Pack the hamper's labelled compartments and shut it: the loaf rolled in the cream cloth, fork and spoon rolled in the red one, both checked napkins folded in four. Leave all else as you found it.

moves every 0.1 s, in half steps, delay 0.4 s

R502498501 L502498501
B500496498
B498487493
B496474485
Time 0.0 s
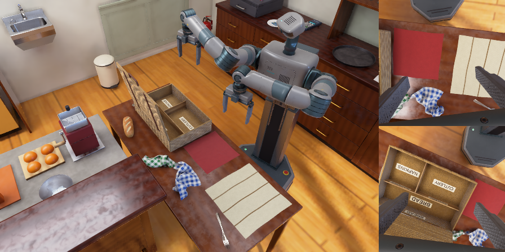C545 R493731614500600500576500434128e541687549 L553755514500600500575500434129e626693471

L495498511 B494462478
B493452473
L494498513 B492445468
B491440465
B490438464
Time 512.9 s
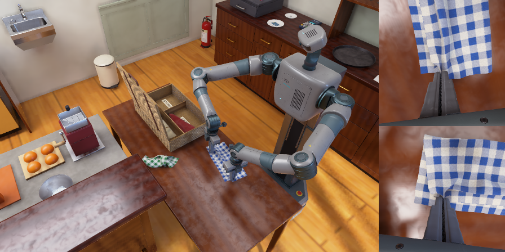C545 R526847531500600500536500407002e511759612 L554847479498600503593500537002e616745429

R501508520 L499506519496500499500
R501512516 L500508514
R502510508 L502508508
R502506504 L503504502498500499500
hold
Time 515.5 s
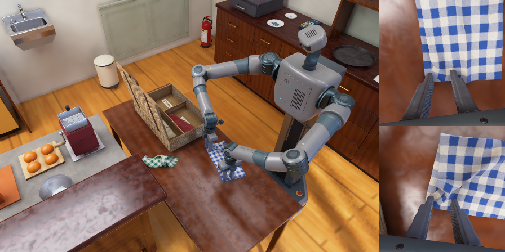C545 R523850540500600500536500407033e512759621 L548851482500600500593500537033e609748435

R502472501 L504472501
hold
hold
hold
hold
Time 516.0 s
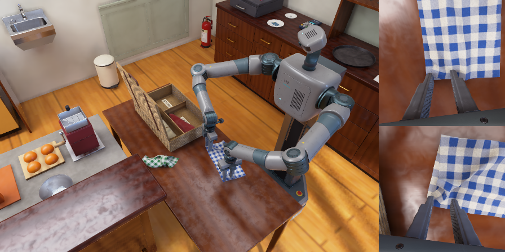C545 R523847540500600500536500407033e511757621 L547847481500600500593500537033e609745434

R507488500 L500486500500492500500
R511478502 L500474500500484500500
R517466504 L498460499502474501500
R520460506500500500503 L497450501502466501503
R523458506 L497446501500462500500
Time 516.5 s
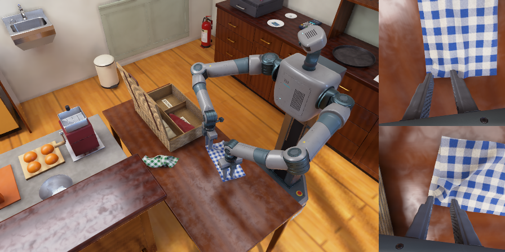C545 R522845540500600501536500407033e511756621 L548846481500600500593500537033e610744434

R525458505 L498448503500460500500
R528460505 L496452502500460500500
R529462503 L495456504500460500500
R532466503499500502500 L493458503498460499500
R533468501499500502503 L492458504499460497500
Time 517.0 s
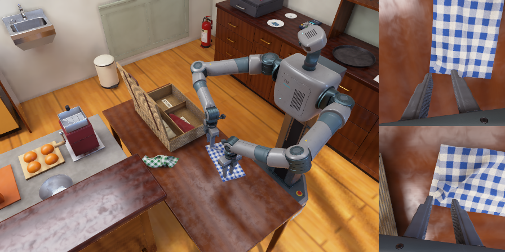C545 R525839541500600500536500407036e510753622 L547838481500600500584500554036e610739433

R535470502499500504500 L491460506499460497503
R538470502 L493464507499460497500e484478516
R540472498499500504500 L492466509498460496500
R542474495 L490468508498460496500
R542476495499500502500 L489470509498460496500
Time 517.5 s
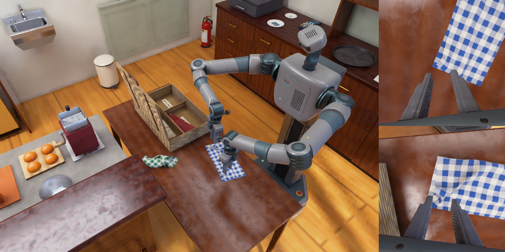C545 R531832542499600500536500407039e510750623 L545829482500600500564500576036e610734434

R542478495499500502500e497488476 L488474511498460499500
R541482494498500503500 L488476511498460499500
R540484491 L488480511499460497500
R538486490501500503500 L489484509499460497500
R537488489501500503500 L487488508499460497500
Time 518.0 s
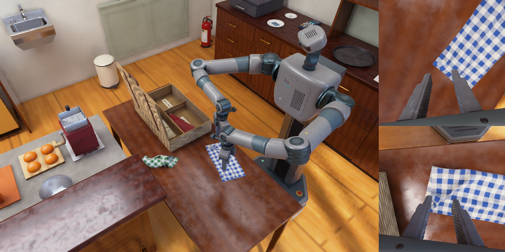C545 R539826541497600499536500407039e509749620 L542822484504600499539499592039e607729437

R537490489 L486490510499460497500
R538490487499500502500 L485490511499460497500
R536490486499500502500 L485490511501460498500
R537492485499500502500 L483490510501460498500
R536494483499500502500 L484492509501460498500
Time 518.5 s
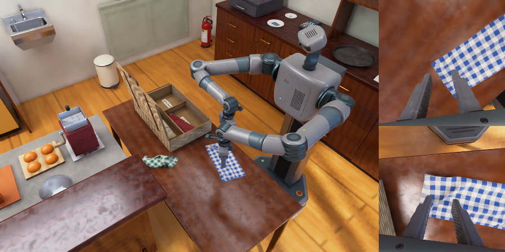C545 R547823540495600498536501407039e509747614 L539818486506600500510499600039e604727440

R535494481499500502500 L484494509499462497500
R529496483501500503500 L487496508499468497500
R522496489 L490498508498476499500
R515498493499500502500 L497498505500484500500
hold
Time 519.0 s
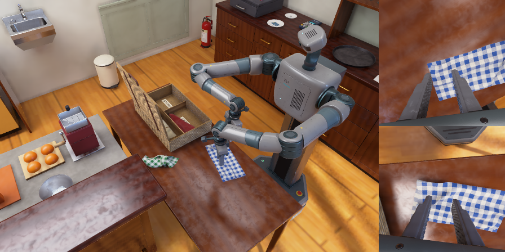C545 R554821537493600498536500407039e509748606 L535816488507600502480499598039e601727444

hold
hold
hold
R503502495 L502506508499502502500
R507506490501500503500 L499514519
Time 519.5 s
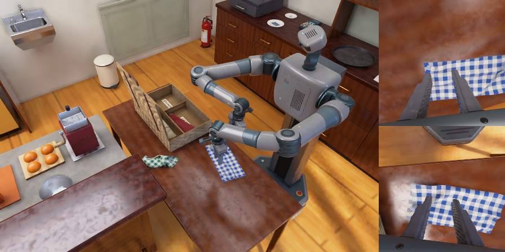C545 R558821534492600497536500407039e509748600 L533816490508600503463500593039e599727446

R507514483499502504500 L499524533499502502500
R509520477 L499532540499502504500
R508524474499504504500 L499538543499504504500
R508528474498504506500 L498540545499504504500
R507530476498504506500 L499544543499504504500
R506534477497504505500 L499546540499504504500
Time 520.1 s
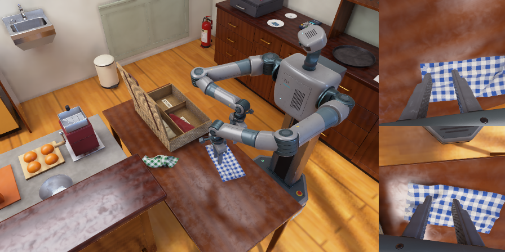C545 R559823532491600497535501407039e510749598 L532819493508600503464500593039e598729447

R503536478497502505500e508520478 L500546539498504503500
R503538478497502505500 L498548538498504503500
R502540480 L499550536499502504500e483528527
R501544481499502504500 L500550532498500506500
R501548481 L501552530498500506500
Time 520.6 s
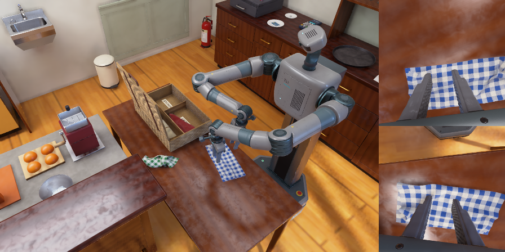C545 R560829527487599496533501406039e511754591 L532828502505600502467500594039e594734452

R498550482 L502552528
R497542486499500502500 L502544521499500504500
R497532491 L500532514
R501518496 L502518508
R502508497
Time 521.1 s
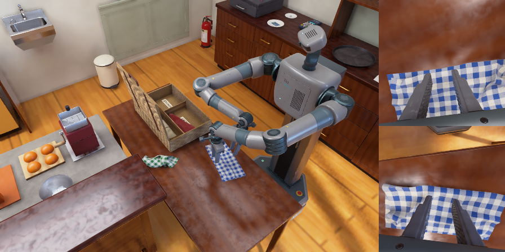C545 R560839523484599496532501405039e513760587 L531840510502600501468500595039e591739458

hold
hold
hold
R504506501 L501506498
R506514502 L501514498501500498500
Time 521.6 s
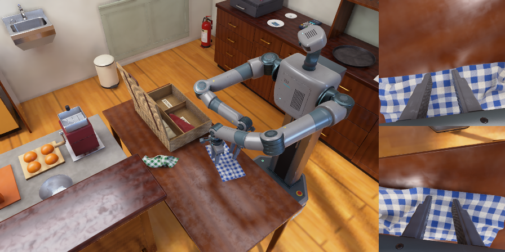C545 R559845521484599495532501405039e515764587 L531845512500600500468500595039e589744460

R506520502 L500520500
R506520502 L500520500501500496500
L500514500
L503506499
R503500499
hold
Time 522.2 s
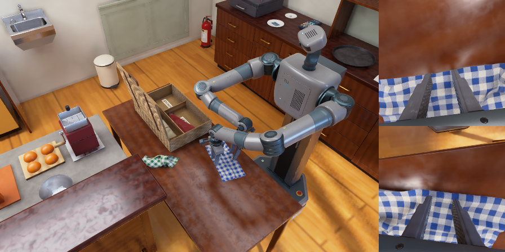C545 R559847521484599495532500405039e515766587 L531847512501600501468500595039e589745461

L503498499
hold
L503500499
R500502500 L503502499
R500504500 L503504499
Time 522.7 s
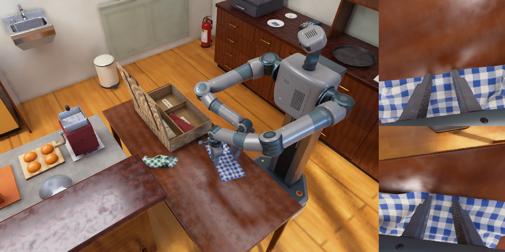C545 R560849521484599495532500405039e516767587 L530849512503600501468500595039e589747462

R500506500 L503506499
R501506498 L502506501
R503506499 L502506501
R503506499 L503506499
L503508499
R502506501500500500496 L503506499500500500496
hold
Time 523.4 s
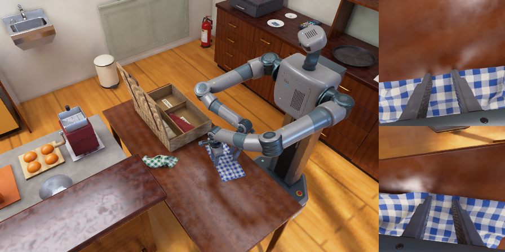C545 R559850521484599495532501405039e516768587 L530851512503600501468500595039e589748462

hold
L504506501500500500497
R502504501
L503504499
hold
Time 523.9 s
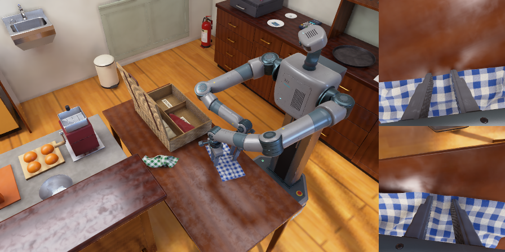C545 R559850521484599494532500405035e516768587 L530851512503600501467500595035e589748462

hold
hold
L504506501500500500503
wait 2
L504504501500500500497
hold
L503506499
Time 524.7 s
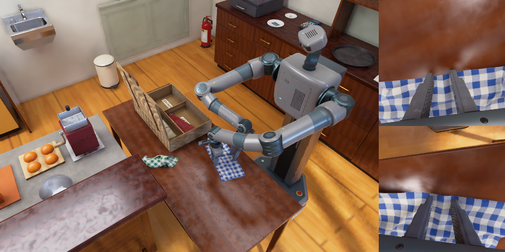C545 R559850521484599494532500405035e516768587 L530851512503600501467500595033e589748462

hold
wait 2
R502506501 L504504501500500500503
hold
L503506499500500500497
R502504501
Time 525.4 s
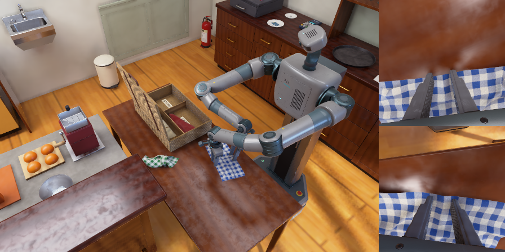C545 R559850521484599494532500405035e516768587 L530851512503600501467500595033e589748462

hold
L504506501500502500509
hold
L504504501
hold
hold
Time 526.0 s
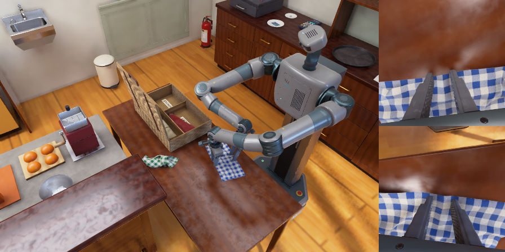C545 R559850521484599494532500405035e516768587 L530851512503600501467500594033e589749462

R502506501 L503506499
hold
R502504501
hold
hold
hold
R502506501 L504504501
hold
R502504501
L503506499
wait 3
R502506501
hold
L504504501
R502504501
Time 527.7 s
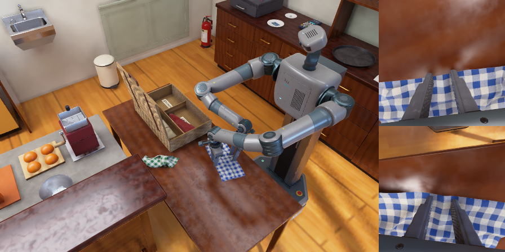C545 R559850521484599494532500405035e516768587 L530851512503600501468500595034e589749462

L504506501
hold
hold
hold
R502506501
R502506501502500501494 L503504499500500500495
hold
R502504501 L504506501
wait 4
R502506501 L504504501
hold
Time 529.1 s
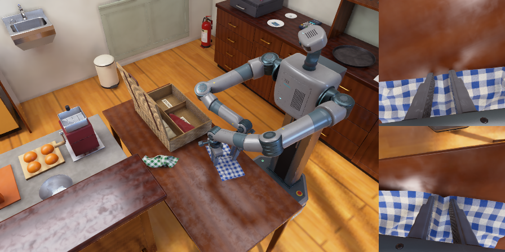C545 R559850521484599495532500405029e516768587 L530851512503600501468500595030e589748462

hold
R502504501 L504506501
hold
hold
hold
hold
R502506501
L504504501
hold
R502504501 L504506501
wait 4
R502506501 L504504501
hold
L504506501
R502504501
hold
hold
hold
R502506501
L504504501
R502504501
L504506501
hold
hold
R502506501
hold
hold
R502504501
hold
L504504501
hold
R502506501 L504506501
hold
R502504501
hold
hold
L504504501
R502506501
R502506501500500500495 L504506501500500500494
R502504501
R502504501502500501497
hold
R502506501502500501497 L503504499500500500494
hold
L503506499
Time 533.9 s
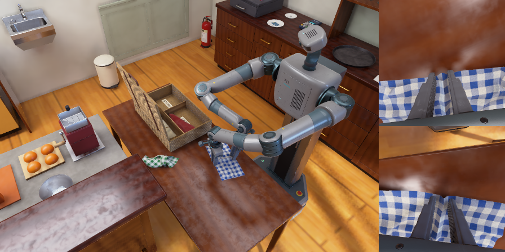C545 R559850521484599494532500405024e516768587 L530851512503600501468500595024e589748462

R502504504500500500497
hold
hold
R502506501502500501497 L504504501500500500494
hold
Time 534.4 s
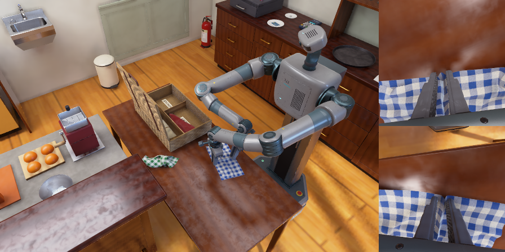C545 R559850521484598495532500405018e516768587 L530851512503600501468500595018e589749462

R502506501502500501497
R502506501500500500494 L503506499
L503506499500500500497
R503504502500500500504 L503506499500500500497
L504506501500500500497
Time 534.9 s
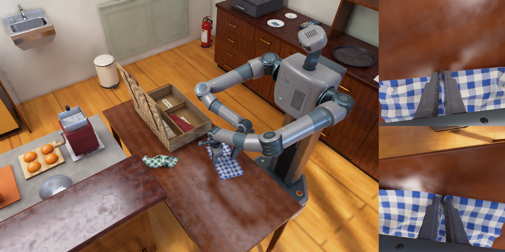C545 R559850521483598494532500405012e516769587 L530851512503600501467500595012e589749462

R503506502
L504506501499500502505
hold
R503506502503500499497 L503504499500500500497
L504504498500500500497
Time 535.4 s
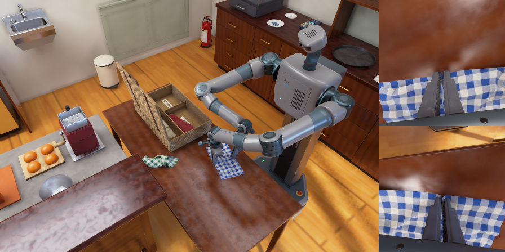C545 R559850521483598494532500405005e516769587 L530851512503600501467500595004e589749462

hold
L503506499
L503506499500500500497
hold
hold
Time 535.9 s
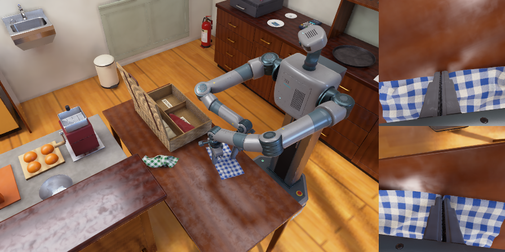C545 R559850521483598495532500405003e516769587 L530851512502600501467500595004e589748462

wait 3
R503494502 L506494499
R503484502 L506484499500502500500
R502468501500502500500 L504466498501502498500
R502454501 L503450499501502498500
R504446501501502498500 L503442499501502498500
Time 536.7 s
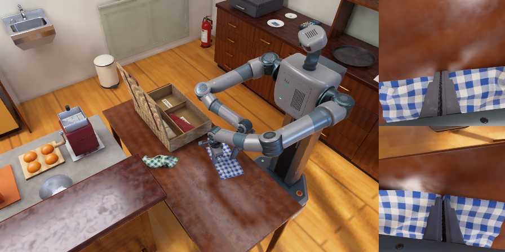C545 R559850521483598495532500405003e516769587 L530851512503600501467500595003e589749462

R504444501501502498500 L504442501501502498500
R502444501502502497500 L503442499501502496500
R500444500e490462500 L501442498
R502444501502500497500e489460502 L503442499501500496500
R503444502502498497500e489458502 L502442501501498498500
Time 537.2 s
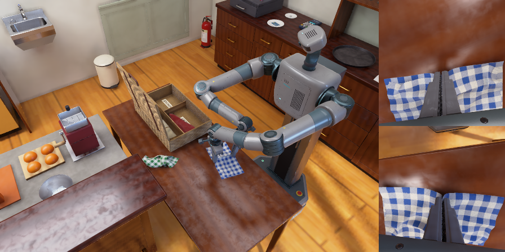C545 R559844521484599495531500405003e515765587 L530844512503600501469500595003e589744461

R501442503501496496500 L503442499501496498500
R501442503501496496500 L503442502502496497500
R499444504502496497500 L502442501502496497500
R500444507502496497500 L502444501501496496500
R498444506502496497500 L500444500499494497500
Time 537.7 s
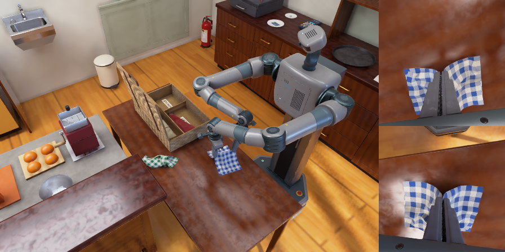C545 R559832521486599496531501405003e513757587 L530832512506600502469500595003e589737460

R498444506501494496500 L502442501501494498500
R496444509501494498500 L499444504501494498500
R494444513501492498500 L497444505500492500500
R490446515501492498500 L493446507500492500500
R489448516501492498500 L492448509500492500500
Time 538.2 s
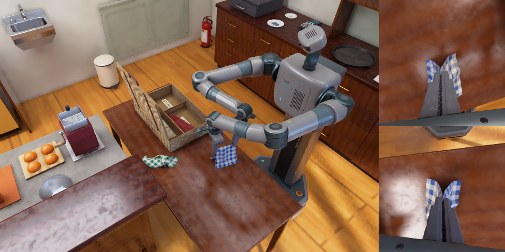C545 R558820523489599497533500406003e511749589 L530820512508600503466500594003e590730459

R486450520501492498500 L490450510500492500500
R485450521501490498500 L489450512500490500500
R485450521501490498500 L488450514500490500500
R484452523500492500500 L490450515500490500500
R486452524500492500500 L490452515500492500500
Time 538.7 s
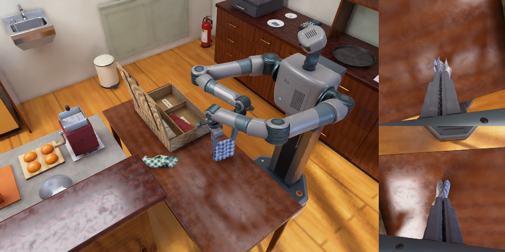C545 R556808525491600496539500408003e510741593 L529808513508600504461500592003e590724460

R486452524502490501500 L491452516500492500500
R487452525503490499500e499466533 L491450516500490500500
R486452524500490500500 L491452516500490500500
R486452527500490500500 L490452518500490500500
R483454527500490500500 L489454519500490500500
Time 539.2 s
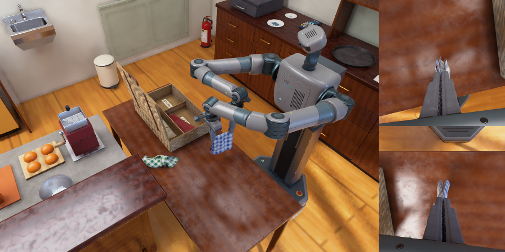C545 R552798530492600496544500410003e509735601 L526798516508600504455500589003e589718464

R482456529502490501500 L488454521499490502500
R483458527502490501500 L489458519501490503500
R487464525500492500500 L491464516502490501500
R492472519501494498500 L495472511
L498484506500496500500
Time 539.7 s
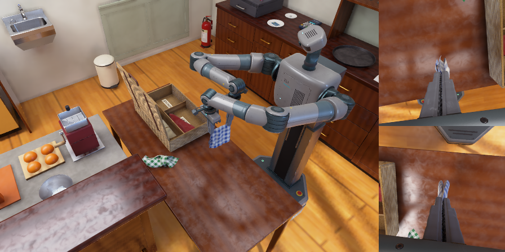C545 R549788536492600496551500414003e509728609 L523788520508600505449500586003e588713469

R499490504 L501492503
R502496501 L503496499
hold
hold
hold
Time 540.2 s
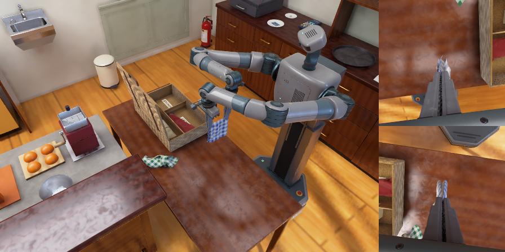C545 R545781541493600495556500417003e509725616 L520782523507600505444500583003e587710472

hold
R506500499
hold
hold
hold
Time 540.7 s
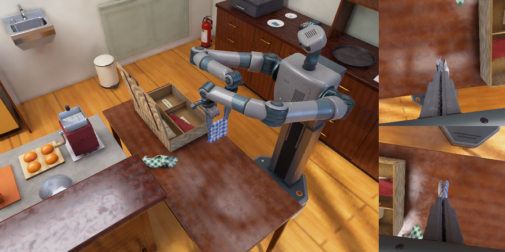C545 R545781541493600496556500417003e509724616 L520781523507600505443500582003e587710473

hold
hold
hold
hold
hold
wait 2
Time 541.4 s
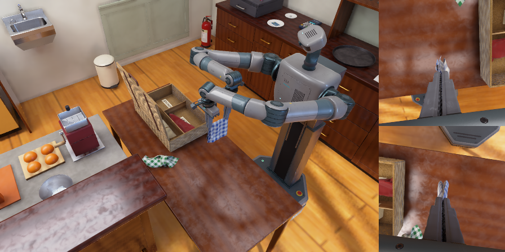C545 R545781541493600496556500417003e509724616 L520781523507600505443500582003e587710473

hold
B500497500
B500491500
B500484500
B500478500
B500472500
B500466500
B500460500
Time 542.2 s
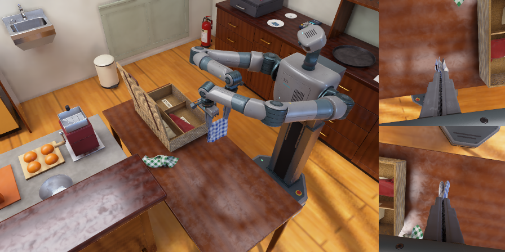C545 R544781542493600496556501417003e508724618 L519781525507600505443499582003e586710474

B500455500
B500451499
B500447499
B500443500
B500440500
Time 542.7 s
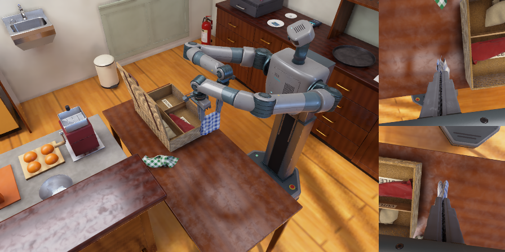C545 R534781557493600496556501417003e499724631 L509781540507600505443500582003e577710488

B500438500
B500436499
B500434499
B500433500
B500434500
